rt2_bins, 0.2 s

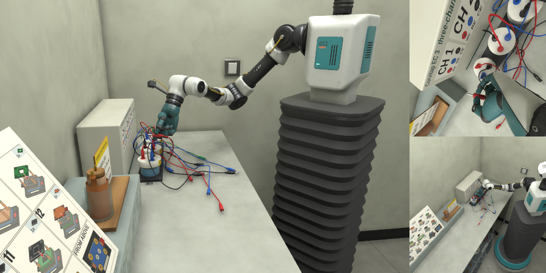R 532 -386 176, 80 50 -34, -10 -45 -89, 0, tips 18 39 110, 20 58 111, 6 46 62, -10 44 56, -22 42 50. Base. Camera 1129 409 512, -69 -65 -33, -68 73 0

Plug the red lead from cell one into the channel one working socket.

0 144 119 123 154 137 97 254 128 128 128 128 128 128 128 128 128 128 128 128 128 128 128 128 128 128
